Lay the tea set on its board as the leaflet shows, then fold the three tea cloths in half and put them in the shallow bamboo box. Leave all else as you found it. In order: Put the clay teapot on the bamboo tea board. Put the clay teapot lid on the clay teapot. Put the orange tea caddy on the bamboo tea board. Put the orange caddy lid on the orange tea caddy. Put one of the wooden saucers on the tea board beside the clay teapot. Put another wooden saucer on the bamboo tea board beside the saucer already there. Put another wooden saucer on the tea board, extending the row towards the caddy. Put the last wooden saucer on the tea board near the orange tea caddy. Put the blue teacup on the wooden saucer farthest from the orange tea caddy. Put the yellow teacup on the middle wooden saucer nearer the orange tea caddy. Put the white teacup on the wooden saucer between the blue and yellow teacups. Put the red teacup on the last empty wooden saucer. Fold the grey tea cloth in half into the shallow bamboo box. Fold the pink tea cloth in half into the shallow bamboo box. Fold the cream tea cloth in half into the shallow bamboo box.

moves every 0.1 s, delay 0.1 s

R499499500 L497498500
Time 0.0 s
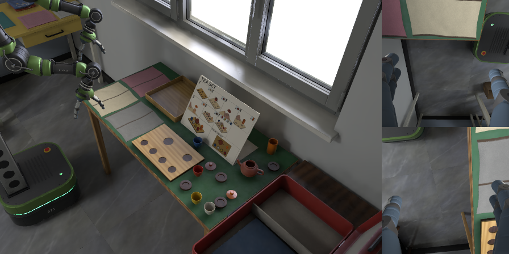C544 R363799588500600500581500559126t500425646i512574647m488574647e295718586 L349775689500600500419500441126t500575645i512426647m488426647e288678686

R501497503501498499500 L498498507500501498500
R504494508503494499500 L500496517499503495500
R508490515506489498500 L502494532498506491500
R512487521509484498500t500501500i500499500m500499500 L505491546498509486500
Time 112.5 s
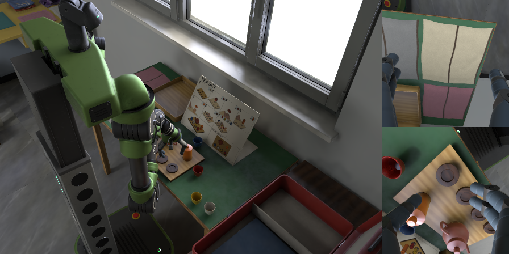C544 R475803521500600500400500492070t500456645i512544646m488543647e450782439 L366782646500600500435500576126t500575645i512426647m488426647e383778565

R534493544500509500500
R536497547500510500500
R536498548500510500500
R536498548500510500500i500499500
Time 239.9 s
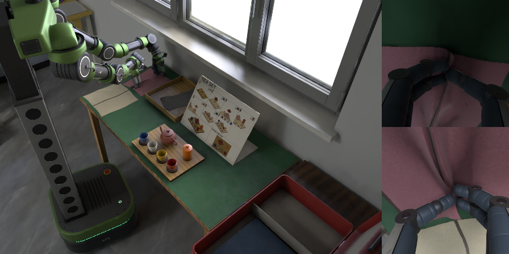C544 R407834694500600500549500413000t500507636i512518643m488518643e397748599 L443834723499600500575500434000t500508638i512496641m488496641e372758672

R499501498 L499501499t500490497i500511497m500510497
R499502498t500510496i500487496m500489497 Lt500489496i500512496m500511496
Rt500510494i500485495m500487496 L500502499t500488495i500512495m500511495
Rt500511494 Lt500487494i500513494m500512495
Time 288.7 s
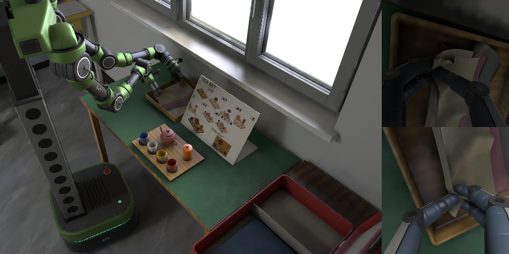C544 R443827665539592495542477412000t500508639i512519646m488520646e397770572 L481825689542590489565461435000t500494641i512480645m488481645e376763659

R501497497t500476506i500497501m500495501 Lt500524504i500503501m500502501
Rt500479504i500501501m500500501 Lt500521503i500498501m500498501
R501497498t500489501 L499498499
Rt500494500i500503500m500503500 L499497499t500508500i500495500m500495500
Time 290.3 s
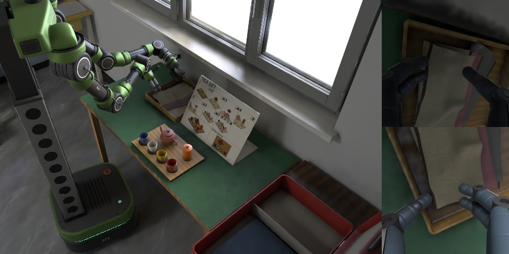C544 R443820665539592495542477412041t500470646i512528647m488529647e397770572 L479818691542590489565461435051t500535645i512466646m488466646e373765658

R491482493 L491482496
R489481491t500495500i500505500m500505500 L489481494t500503500i500497500m500497500
R487481489 L488481493
R487481489t500495500i500505500m500505500 L487480493t500503500i500497500m500497500
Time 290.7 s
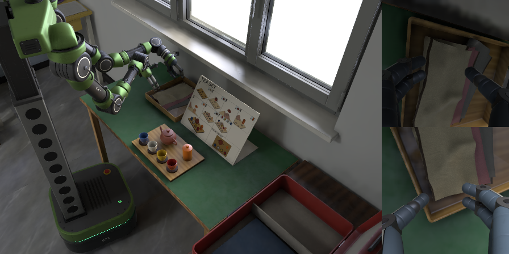C544 R440814663539592495542477412051t500466646i512533647m488533647e395771570 L476812690543590489565461435058t500538645i512463646m488463646e370768656

R487481489t500496500 L487481493
R487481489t500495500i500505500m500505500 L488480493t500503500i500496500m500496500
R487481489t500496500 L488481492i500497500
R487481489t500495500i500505500m500505500 L488481492t500503500i500497500m500497500
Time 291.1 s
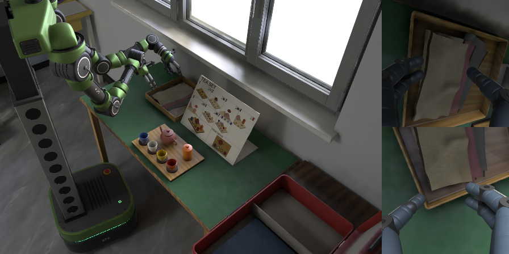C544 R436808659539592495542477412061t500460646i512538647m488538647e393773567 L472806688542590489565462435064t500541645i512460646m488460646e367770654

R488481490 L488481493i500498500
R489484491t500497500i500504500m500504500 L489484493t500502500i500498500m500498500
R492488493i500502500m500502500 L492487495
R495492495 L495492496t500501500
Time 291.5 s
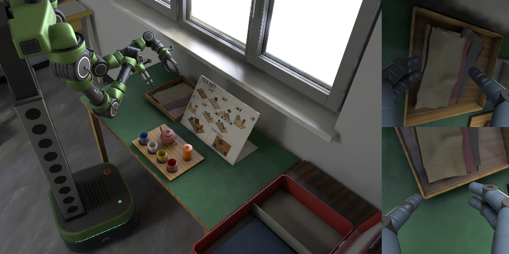C544 R432802657539592495542477412068t500457646i512542647m488542647e392774566 L468801686543590489565461435068t500543645i512458646m488458646e364772653

hold
hold
R499499499
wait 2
R497496496t500497500i500503500m500503500 L494496498t500502500i500498500m500498500
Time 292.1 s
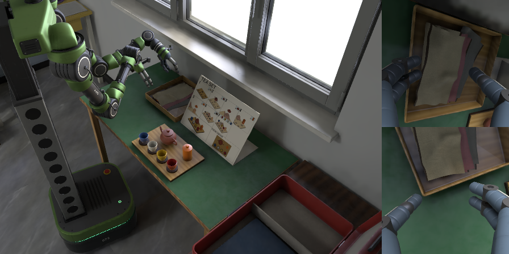C544 R432801656539592495542477412069t500456646i512542647m488542647e391774566 L468800686542590489565462435069t500544645i512457646m488457646e364772652

R495493494t500496500i500504500m500504500 L487492498t500504500i500496500m500496500
R492488490t500494500i500506500m500506500 L479487497t500506500i500494500m500494500
R489484488t500496500i500504500m500504500 L473484496t500503500i500497500m500497500
R487482486t500494500i500506500m500506500 L469482495t500506500i500494500m500494500
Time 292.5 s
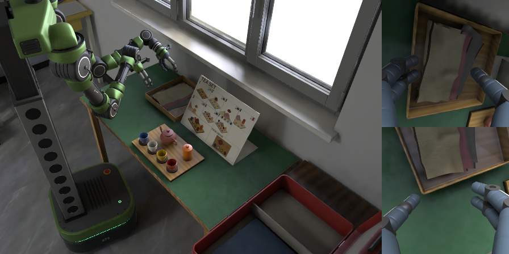C544 R430799654539592495543477412078t500452646i512547647m488547647e391775564 L464798685543590489565461434078t500548645i512453647m488453646e360774651

R487482486t500496500i500504500m500504500 L467482495t500504500i500496500m500496500
R487482485t500493500i500507500m500507500 L467481495t500508500i500492500m500492500
R488481486t500496500i500504500m500504500 L468481496t500503500i500496500m500496500
R487481486t500493500i500508500m500508500 L468481496t500508500i500492500m500492500
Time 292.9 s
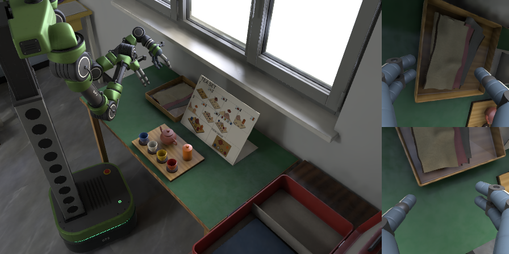C544 R426794651539592495543477412088t500447646i512552647m488552647e390775563 L455793684543590489565461435088t500553645i512448647m488448646e356776649

R487482486t500496500i500505500m500505500 L468481496t500504500i500496500m500496500
R487482485t500492500i500508500m500508500 L467482495t500508500i500492500m500492500
R488482485t500495500i500504500m500504500 L467482495t500504500i500496500m500496500
R488481486t500492500i500507500m500507500 L468482495t500508500i500492500m500492500
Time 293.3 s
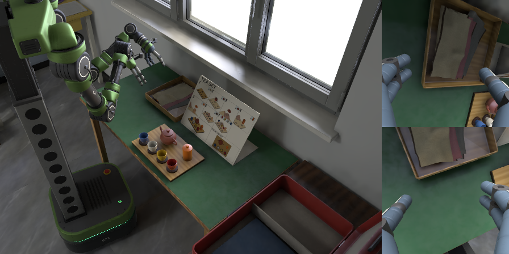C544 R422788646539592495543477412106t500438646i512561647m488561647e388776561 L443786683543590489565461435105t500562646i512440647m488440647e349778646

R488482487t500495500 L470482496t500504500i500496500m500496500
R490486489t500496500i500505500m500505500 L476486497t500505500i500495500m500495500
R493490492 L483490498
L491494498
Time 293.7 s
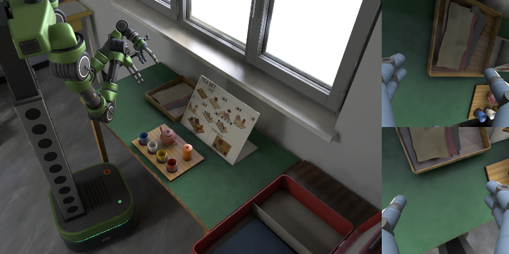C544 R418782642539592495543477412119t500432646i512567647m488568647e387776560 L433781682543590489565461435118t500568646i512433647m488433647e346779644

R498497497 L496497498
hold
hold
hold
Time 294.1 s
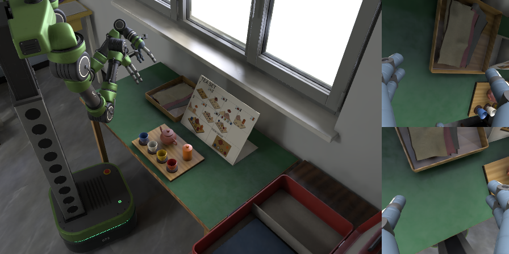C544 R418781641539592495542477412120t500431646i512568647m488568647e387776561 L432780681542590489565461435120t500569646i512432647m488432647e345779644

hold
hold
hold
hold
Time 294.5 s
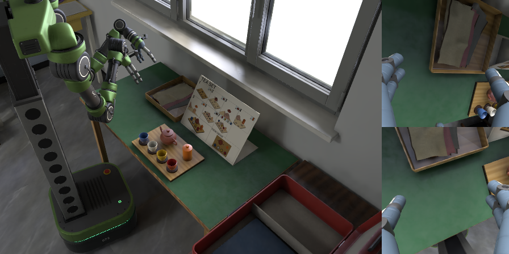C544 R418781641539592495542477412120t500431646i512568647m488568647e387776561 L432780681542590489565461435120t500569646i512432647m488432647e345779644

hold
hold
hold
hold
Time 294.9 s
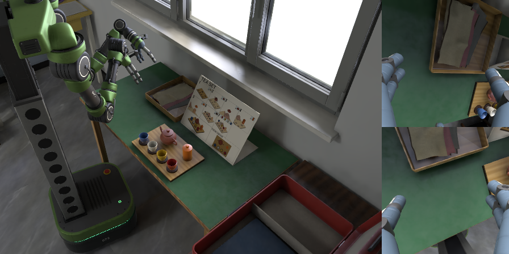C544 R418781641539592495542477412120t500431646i512568647m488568647e387776561 L432780681542590489565462435120t500569646i512432647m488432647e345779644

done
